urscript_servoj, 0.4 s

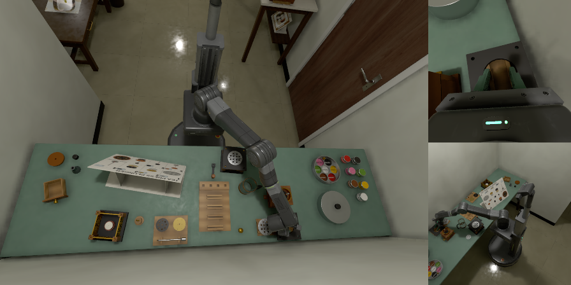R joints -31 81 29 42 49 -71, 732 479 834, 11 66 -75, 98 -18 -1, 43. Torso joints 512. Base. Camera 688 -121 2003, -37 15 -92, 4 99 14
servoj([-0.5401, 1.4070, 0.5072, 0.7386, 0.8476, -1.2456])
rq_move(155)
set_torso([0.512])
set_base([0.000, 0.000, 0.0000])

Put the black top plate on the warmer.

servoj([-0.5386, 1.4102, 0.5084, 0.7469, 0.8389, -1.2587])
rq_move(106)
